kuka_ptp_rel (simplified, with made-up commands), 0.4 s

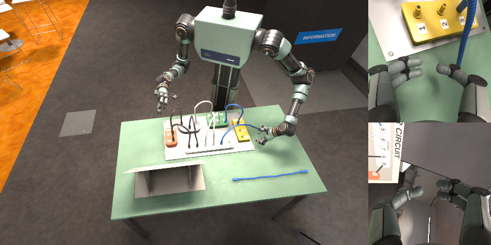R joints -14 11 128 51 -31 -59, 533 -160 421, 90 44 -1, -17 36 92, 23, tips 0 -20 129, 12 19 131, -12 20 131. L joints -32 44 91 78 -72 0, 201 349 49, -15 -54 -83, -95 -16 27, 23, tips 0 20 129, 12 -20 131, -12 -20 130. Torso joints 887. Base. Camera 1088 278 1188, -54 -30 -78, -44 90 -4

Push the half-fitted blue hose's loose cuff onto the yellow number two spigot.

L: PTP_REL {A1 -12.52, A2 4.80, A3 9.95, A4 -6.15, A5 8.40, A6 18.99}
L: GRIP(23.5)
